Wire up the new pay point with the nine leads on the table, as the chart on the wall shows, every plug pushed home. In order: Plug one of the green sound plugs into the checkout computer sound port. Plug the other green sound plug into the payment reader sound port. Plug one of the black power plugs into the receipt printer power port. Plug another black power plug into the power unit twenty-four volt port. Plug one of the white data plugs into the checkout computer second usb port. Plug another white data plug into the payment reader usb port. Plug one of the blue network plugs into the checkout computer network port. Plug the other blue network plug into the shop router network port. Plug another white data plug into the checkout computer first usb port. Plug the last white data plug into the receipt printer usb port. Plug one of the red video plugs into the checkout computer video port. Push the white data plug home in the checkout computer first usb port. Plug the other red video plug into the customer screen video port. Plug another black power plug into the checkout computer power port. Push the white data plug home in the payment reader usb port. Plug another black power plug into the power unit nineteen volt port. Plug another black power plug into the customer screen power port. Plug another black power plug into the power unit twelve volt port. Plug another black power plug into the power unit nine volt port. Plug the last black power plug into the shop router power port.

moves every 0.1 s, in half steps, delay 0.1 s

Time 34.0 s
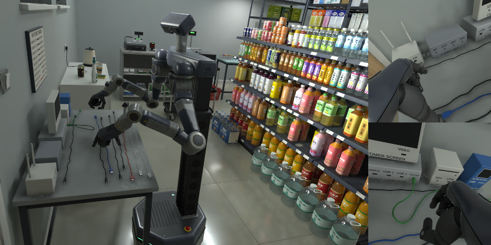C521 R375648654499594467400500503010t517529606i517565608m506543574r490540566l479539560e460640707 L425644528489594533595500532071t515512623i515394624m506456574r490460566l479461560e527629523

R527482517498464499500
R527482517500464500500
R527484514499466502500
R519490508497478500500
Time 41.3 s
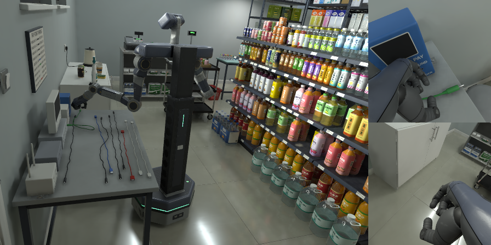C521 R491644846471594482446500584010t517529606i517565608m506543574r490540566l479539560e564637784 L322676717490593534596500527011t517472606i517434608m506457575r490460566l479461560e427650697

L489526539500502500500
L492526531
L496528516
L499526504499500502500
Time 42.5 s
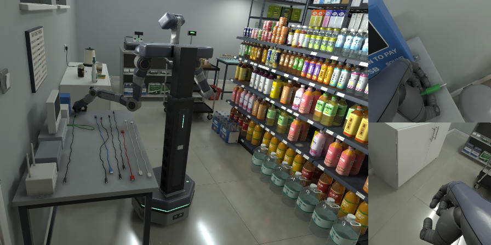C521 R491644846471594482446500584010t517529606i517565608m506543574r490540566l479539560e564637784 L320685725490594534597501526006t519469605i518439607m506457575r490460566l479461560e426649697

Lt499498501i500504501
L503512500t499497500i500505500
Li500505500
Lt500495498i501505497m500500499r500500499l500500499
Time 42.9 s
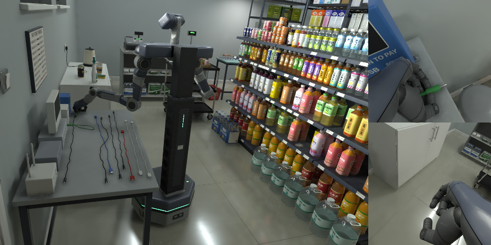C521 R491644846471594482446500584010t517529606i517565608m506543574r490540566l479539560e564637784 L320685725489593534597502526001t518466606i518443608m506457575r490460566l479461560e426649697

Lt501488494i503511493m500500497r500500497l501500497
Lt502482489i504516488
Lt501483491i501516489m500500497r500500497l501499497
L501506498t502482491i498517490m500500497r500500497l501500497
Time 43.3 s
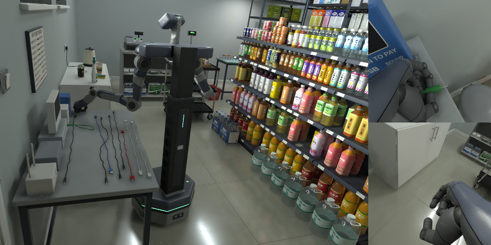C521 R491644846471594482446500584010t517529606i517565608m506543574r490540566l479539560e564637784 L320685725490594534597501526000t518465604i522444606m506457572r490460564l479461557e426649697

L500498497m500500497r500500497l501500497
L500486497m500500497r500500497l500500498
L501470498t502482490m500500497r500500497l500500498
L501452498t502485492i503514491m500500497l500500498
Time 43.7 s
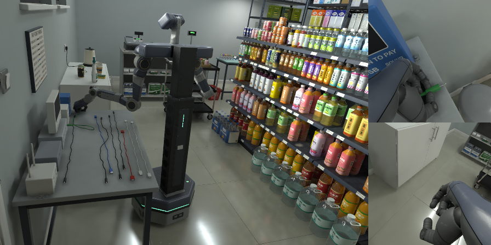C521 R491644846471594482446500584010t517529606i517565608m506543574r490540566l479539560e564637784 L320683725490594534597501526000t518465605i519445607m506457568r490460560l479461554e426649697

L501440498t501490495i502510494m500500497r500499497l500499498
L501448498t501492496i501507496m500500497l500499498
L501474498t501492496
Lm500499498r499499499l500499499
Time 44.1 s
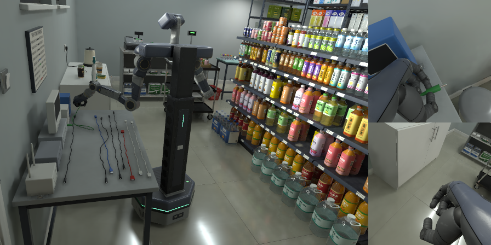C521 R491644846471594482446500584010t517529606i517565608m506543574r490540566l479539560e564637784 L320672725490594534597501526000t518465606i519444608m506457564r491459557l479460552e423649696

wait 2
Lm500499500r500498499l500499500
hold
L509496494501488498500
L517494490500472497500
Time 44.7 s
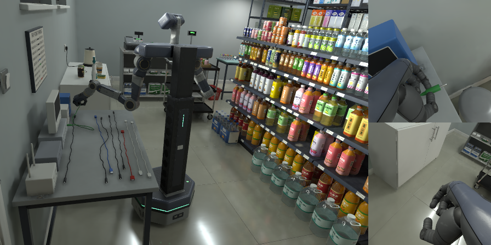C521 R491644846471594482446500584010t517529606i517565608m506543574r490540566l479539560e564637784 L320672725490594534596501527000t518465606i519444608m506455563r490457556l478458551e424649697

L520494490500464497500
L521492488500464500500t502491496i502509495
L521492488500464500500t501492496i501508495
L520494490500464497500
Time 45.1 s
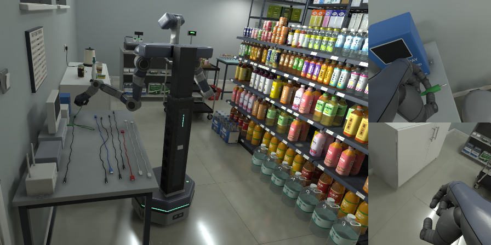C521 R491644846471594482446500584010t517529606i517565608m506543574r490540566l479539560e564637784 L324671722482594530586500551000t518465606i519444608m506455563r490457556l478458551e428650699

L520494490500464497500i502508496
L518492488500462497500
L518492488500462497500e488498496
L520492490500464497500e486496495
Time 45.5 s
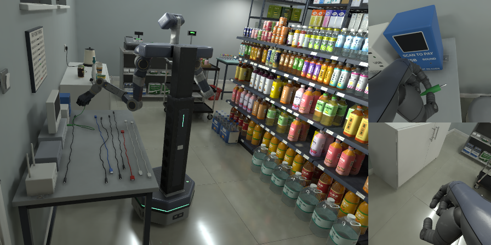C521 R491644846471594482446500584010t517529606i517565608m506543574r490540566l479539560e564637784 L328670720476594524568498573000t518465606i520444608m506455563r490457556l478458551e427650700

L520494490500464497500e484496498
L520494490500464497500t502491496i501509495
L518494488500464497500
L517492490501464498500t502492496i500508495
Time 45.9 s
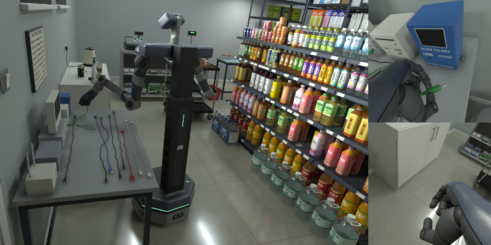C521 R491644846471594482446500584010t517529606i517565608m506543574r490540566l479539560e564637783 L332668718472594517545498589000t518465606i521444608m506455563r490457556l478458551e423649700

L516496492500464497500
L511498491500464497500
L505504494500464497500
L501508496500466497500
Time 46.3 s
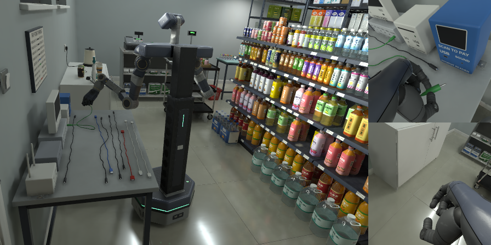C521 R491644846471594482446500584010t517529606i517565608m506543574r490540566l479539560e564637783 L334668716469595509519497598001t519465606i519444608m506455563r490457556l478458551e417648701

L497512498500466497500
L496512499500464497500
L494512498501464498500
L494512498501464498500
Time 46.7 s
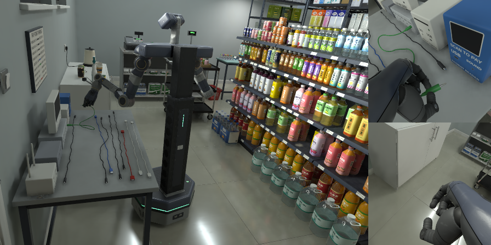C521 R491644846471594482446500584010t517529606i517565608m506543574r490540566l479539560e564637783 L334670715470595500492497600001t519465606i519444608m506455563r490457556l478458551e409645704

L494512498500464497500
L494512498500466497500e474488533
L497508498500478500500e489494532
hold
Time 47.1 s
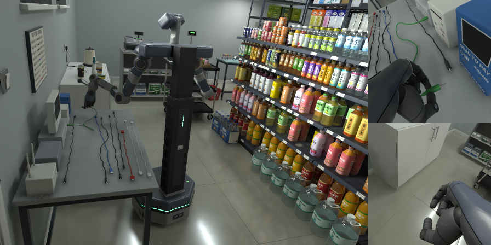C521 R491644846471594482446500584010t517529606i517565608m506543574r490540566l479539560e564637783 L332673715472596492467498594001t519465606i519444608m506455563r490457556l478458551e404642710

hold
hold
hold
hold
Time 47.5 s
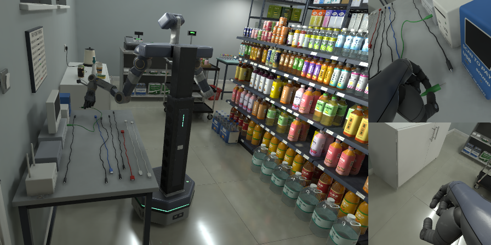C521 R491644846471594482446500584010t517529606i517565608m506543574r490540566l479539560e564637783 L332673715472596492466498594001t519465606i519444608m506455563r490457556l478458551e404642710

L503500500
hold
hold
hold
L476506500500504500500
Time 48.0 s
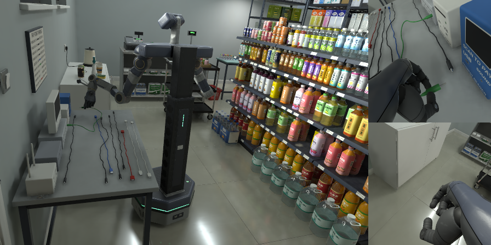C521 R491644846471594482446500584010t517529606i517565608m506543574r490540566l479539560e564637783 L332673715472596492466498594001t519465606i519444608m506455563r490457556l478458551e404642710

L451512499500508500500
L446512496503510500500t501491496i502508495
L452508495502508501500t501489495i502510494
L463504493500506500500t501487493i502512492
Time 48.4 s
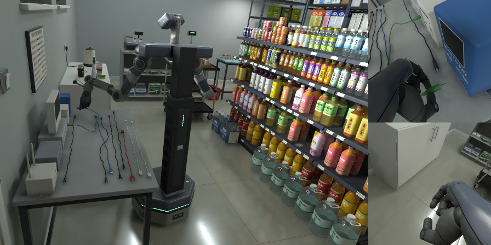C521 R491644846471594482446500584010t517529606i517565608m506543574r490540566l479539560e564637783 L321676714472596494471497596000t519465606i520444608m506455563r490457556l478458551e398639711

L475500494t501488494i502511493
L487498493t501490495i502510494m500500499
Lt501492496i502507496
hold
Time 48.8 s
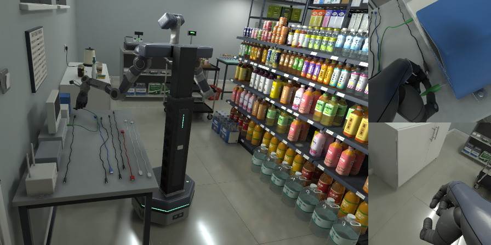C521 R491644846471594482446500584010t517529606i517565608m506543574r490540566l479539560e564637783 L318676713472596495473497596000t519465606i523444608m506455562r490457556l478458551e395637712

Li498508495
hold
hold
L499498502500492503500
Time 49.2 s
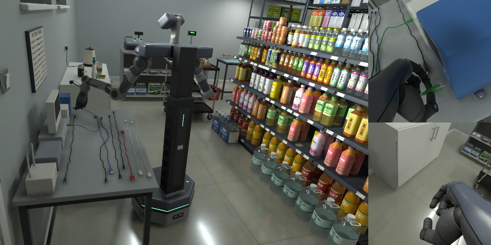C521 R491644846471594482446500584010t517529606i517565608m506543574r490540566l479539560e564637783 L318676713472596495473497596000t519465606i520444608m506455562r490457556l478458551e395637712

L496496502500486503500
L496494499500488500500
L497498498500496500500
L495498496
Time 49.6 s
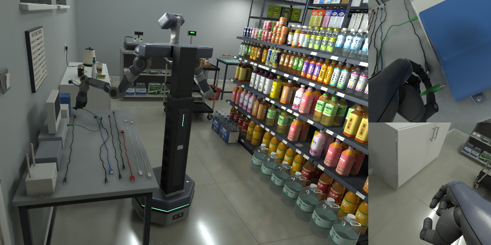C521 R491644846471594482446500584010t517529606i517565608m506543574r490540566l479539560e564637783 L317676714471596493466497594000t519465606i520444608m506455562r490457556l478458551e393635713

L495498496
L495498496
L492498497t503490495i501510495m500500501
L489498495t503488494i501511493
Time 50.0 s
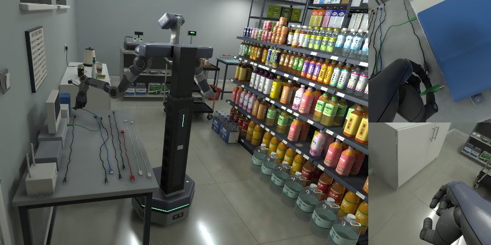C521 R491644846471594482446500584010t517529606i517565608m506543574r490540566l479539560e564637783 L316676713472596492466497594000t518465606i521444608m506455562r490457556l478458551e392635713

L486498495t503486493i500513492
Lt504484491i501515489
Lt505483490i503516490
Lt505482489i503517489
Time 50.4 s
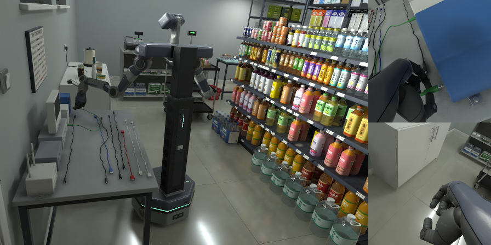C521 R491644846471594482446500584010t517529606i517565608m506543574r490540566l479539560e564637783 L315676713471596493466497594000t517465605i519444607m506455563r490457556l478458551e392634713

hold
Li504516489
L500498497
L506498499
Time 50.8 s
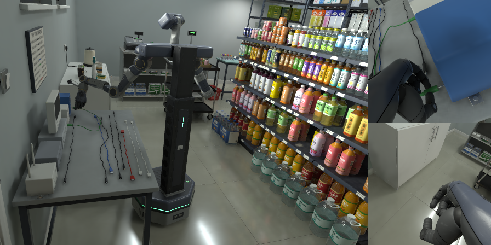C521 R491644846471594482446500584010t517529606i517565608m506543574r490540566l479539560e564637783 L315676714471595493466497594000t517464605i519444607m506455563r490457556l478458551e392635713

L510498500
L514500501t503484491i503515491
Lt502488494i502511494m500500499l500500499
L504498501t501493497i501507497r500499499
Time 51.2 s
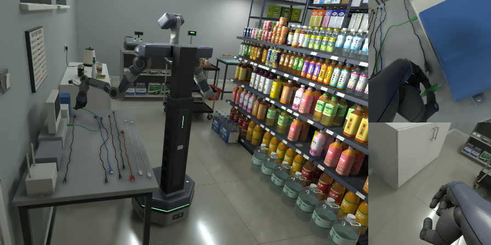C521 R491644846471594482446500584010t517529606i517565608m506543574r490540566l479539560e564637783 L317676714471595493466497594000t520464605i520444608m506455563r490457556l478458551e394636713

Li500508496
Lt501492496i499509494
Li501508495l501500501
L501498498501502498500
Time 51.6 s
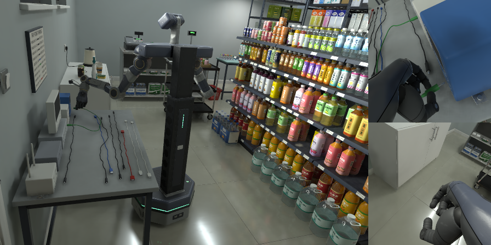C521 R491644846471594482446500584010t517529606i517565608m506543574r490540566l479539560e564637783 L317676714471595493466497594000t520465606i519444608m506455562r490456555l478458550e394636713

L500498497503510492500
L496498495505518489500
L495498494503514492500
L496498495
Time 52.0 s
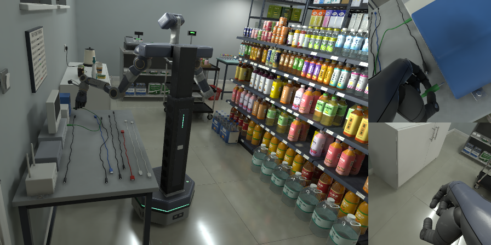C521 R491644846471594482446500584010t517529606i517565608m506543574r490540566l479539560e564637783 L317676713476597497474496597000t520465606i519444608m506455562r490456555l478458551e393636712

L497498498
L497498498
L495498496
L495498496
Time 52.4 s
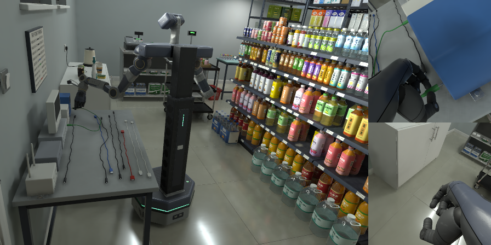C521 R491644846471594482446500584010t517529606i517565608m506543574r490540566l479539560e564637783 L315676713477597497475497597000t519465606i519444608m506455562r490456555l478458551e392635712

L494498495
L494500495m500500501r500501501
L495500496t502489495i502510494
Lt502487493i503512492
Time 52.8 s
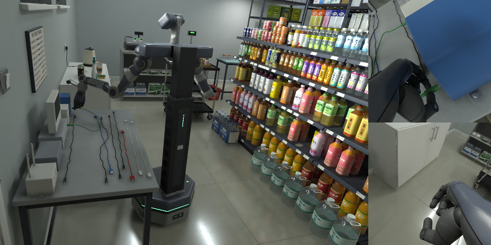C521 R491644846471594482446500584010t517529606i517565608m506543574r490540566l479539560e564637783 L315676713477597497475497597000t519465606i519444608m506455563r490457556l478458551e392634712

Lt502485492i503514491
L497498498t503484491i504515490
L495498496t504479487i505519486
L492498497t504474481i506524480
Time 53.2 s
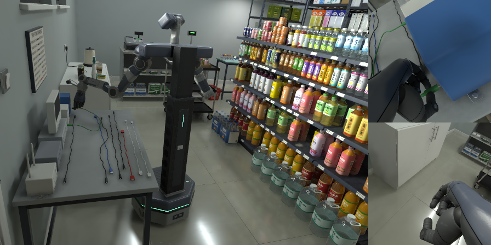C521 R491644846471594482446500584010t517529606i517565608m506543574r490540566l479539560e564637783 L315676713477597497475497597000t519465605i519444608m506455563r490457556l478458551e392634712

L490496497t504473480i506524479
L491496496t504472479i507526478
L490496497t504472480
L488496496
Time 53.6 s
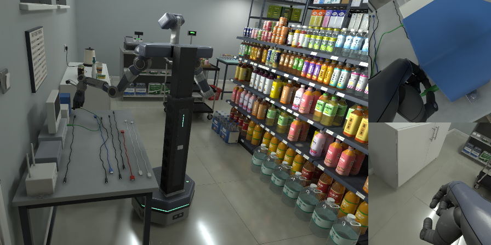C521 R491644846471594482446500584010t517529606i517565608m506543574r490540566l479539560e564637783 L314676713477597497474497597000t518463606i518444608m506455563r490457556l478458551e390633713

L486496495
L482496494t505473479i507527477
L482496494
L480496493
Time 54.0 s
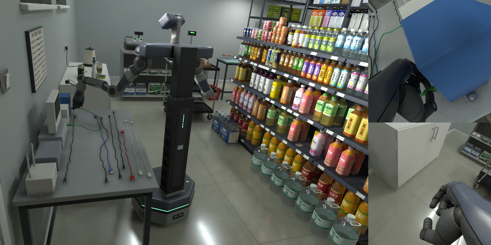C521 R491644846471594482446500584010t517529606i517565608m506543574r490540566l479539560e564637783 L313675712477597497474497597000t517463606i518443608m506455563r490457556l478458551e389633713

L480496493
hold
hold
hold
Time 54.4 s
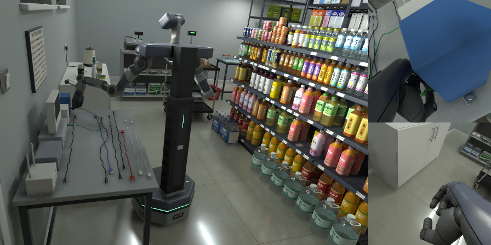C521 R491644847471594482446500584010t517529606i517565608m506543574r490540566l479539560e564637783 L312676712477597497474497597000t517463606i518443608m506455563r490457556l478458551e389632713

L495496496
L503498500
L507498500
L507498500
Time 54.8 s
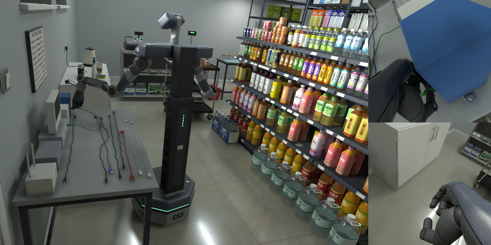C521 R490644846471594482446500584010t517529606i517565608m506543574r490540566l479539560e564637783 L312676712476597497475497597000t519463606i518444608m506455563r490457556l478458551e390633713

Lt503474480i507526478
Lt502478484i506523482m500499498r499499498l500499499
L506496499t501482487i505520486
Lt501479485i505522484m500500499r500500499
Lt502476482i506524481m500501501l500501500
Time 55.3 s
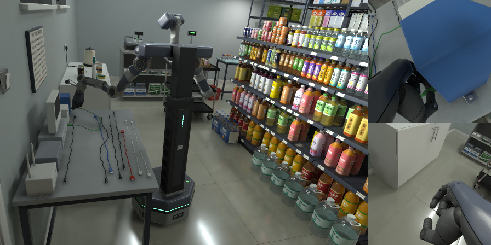C521 R490644846471594482446500584010t517529606i517565608m506543574r490540566l479539560e564637783 L313676712477597497475497597000t519463606i518444608m506454561r490456555l478457550e390633713

Lt503473478i507527477r500500501l500501501
L501498498
L495498496t502478485i505522484
L495496496t501492496i502509496
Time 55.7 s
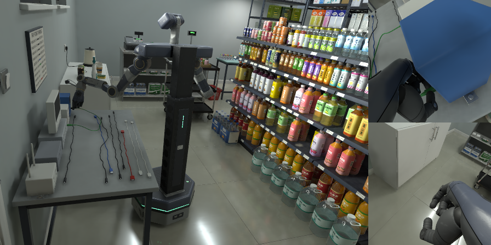C521 R491644846471594482446500584010t517529606i517565608m506543574r490540566l479539560e564637783 L313676712477597497475497597000t518463606i518444608m506455562r490456556l477458551e390633713

Lt501501500i500499500r500500499l500500499
L494498498t501502500i500498500
Lt501503499i499497499
Lt500504500i499496500
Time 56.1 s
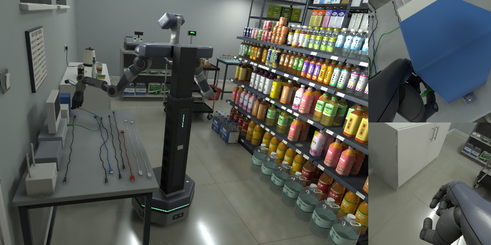C521 R491644846471594482446500584010t517529606i517565608m506543574r490540566l479539560e564637783 L312675712477597497475497597002t519465606i518441609m506455562r490457555l477458550e389632713

Lt499507500i499492499m500501505r500500503l501502502
Lt499504500i499495499m500501506r500502504l501502505
Lt499502500m500499507r500503507l502503505
Lm500500506r500504505l501501506
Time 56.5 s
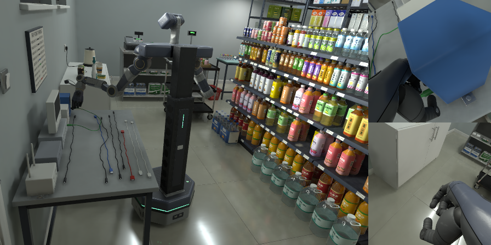C521 R491644846471594482446500584010t517529606i517565608m506543574r490540566l479539560e564637783 L311675712477597497475497597010t518471606i517435608m506456568r490459559l478461554e389632713

L504496498m500500505r500501505
L512482501m500501504r500500504
L519468504m500500502r500499503l500500502
L533464509r500500502e513512492
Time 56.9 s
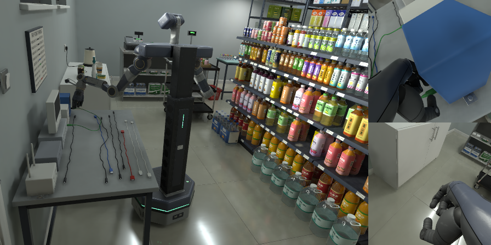C521 R491644846471594482446500584010t517529606i517565608m506543574r490540566l479539560e564637783 L313672713476597497475497597010t518471606i517435608m506456574r490460565l478461558e390633713

L543470512m500500501
L530484509
L512494504
hold
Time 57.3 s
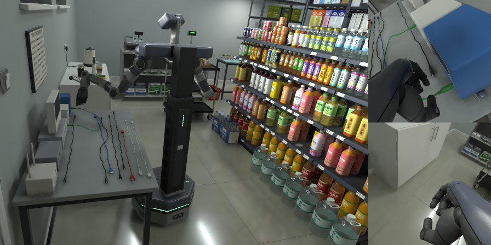C521 R491644846471594482446500584010t517529606i517565608m506543574r490540566l479539560e564637784 L319668715476597497475497597010t518471606i517435608m506457574r490460566l478461559e393636711

hold
L516492499
L531486495499498504500t500501500i500499500
L533494475496498512500
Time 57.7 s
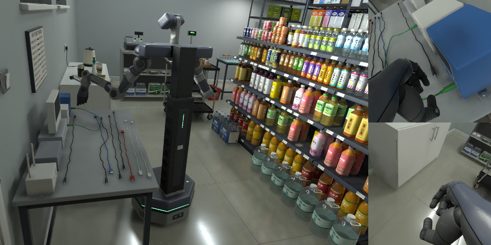C521 R491644846471594482446500584010t517529606i517565608m506543574r490540566l479539560e564637784 L322666714475597497474497597010t518471606i517435608m506456574r490460566l478461559e396638711

L524508453493496517500
L518518437492494519500
L515524427489494522500
L516526423490494525500
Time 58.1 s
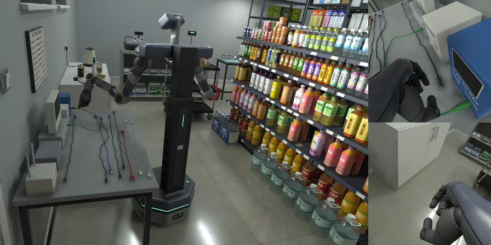C521 R491644846471594482446500584010t517529606i517565608m506543574r490540566l479539560e564637784 L326670701462592490471499596011t518471606i518434608m506456574r490460566l478461559e407644706

L514524429491496523500
L509514457494498515500
L505504486
hold
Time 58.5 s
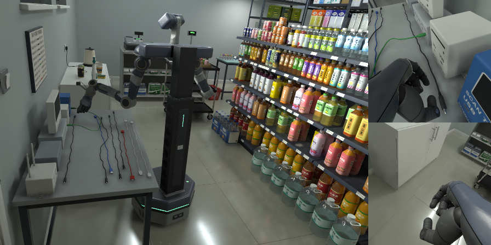C521 R491644846471594482446500584010t517529606i517565608m506543574r490540566l479539560e564637784 L328673692452586485470499595011t518471606i518434608m506456574r490460566l478461559e416648703

hold
L480512493498498499500
L461524486
L456528486
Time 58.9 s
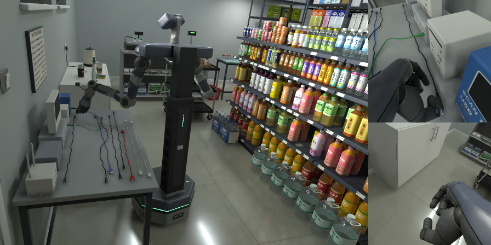C521 R491644846471594482446500584010t517529606i517565608m506543574r490540566l479539560e564637784 L323676690453587484469500595011t518471606i518434608m506456574r490460566l478461559e412646703

L462528488
L477528491e480492493
L492528494
L500526497
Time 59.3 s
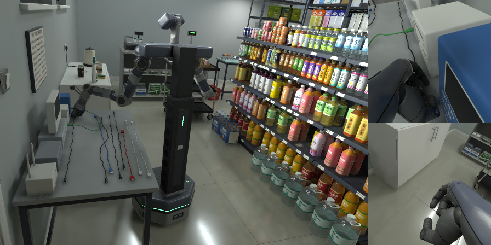C521 R491644846471594482446500584010t517529606i517565608m506543574r490540566l479539560e564637784 L318682689453587484469500595011t518471606i518434608m506456574r490460566l478461559e408645703

L504520501
L515512503
L527506507
L533506509
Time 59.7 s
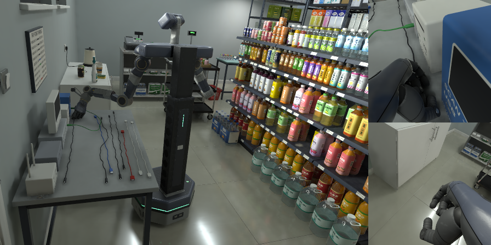C521 R491644846471594482446500584010t517529606i517565608m506543574r490540566l479539560e564637784 L320684689452586484469500595011t518471606i518435607m506456574r490460566l478461559e411646703

L535504510t499501501
L535504510t498501501
L531502508i499500501
L519490504
